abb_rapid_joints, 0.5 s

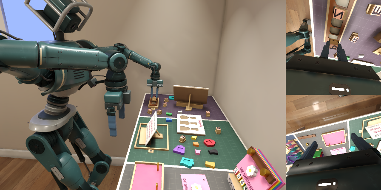R joints -28 115 31 117 -71 81 -142, 376 -339 1051, 0 0 -100, 0 100 0, 110. L joints 91 66 -110 86 -77 68 106, 462 389 878, -1 -19 -98, 100 0 -1, 24. Torso joints 413. Base. Camera 523 -904 1364, -10 93 -34, 99 11 0
T_ROB_R: MoveAbsJ [-28.2,114.5,30.8,117.3,-70.7,80.5,-142.0], vmax, fine, tool0;
T_ROB_R: g_MoveTo 110.0;
T_ROB_L: MoveAbsJ [90.5,66.3,-110.1,86.4,-77.2,67.8,105.5], vmax, fine, tool0;
T_ROB_L: g_MoveTo 23.7;
Set_torso [413.2];
Set_base [0.0,0.0,0.0];

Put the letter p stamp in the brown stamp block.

T_ROB_L: MoveAbsJ [88.7,65.9,-110.4,85.8,-77.4,65.9,105.2], vmax, fine, tool0;
T_ROB_L: g_MoveTo 12.8;
Set_base [0.1,0.0,0.0];
